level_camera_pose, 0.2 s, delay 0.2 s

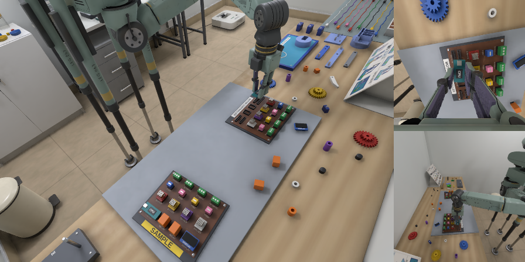R 173 487 604, -1 100 0, 64 0 -77, 23. Base. Camera 570, -8 75 66, 99 10 0
R543622401499600500564500423023 B500500500

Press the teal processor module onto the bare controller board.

R546624405500600500576500435013
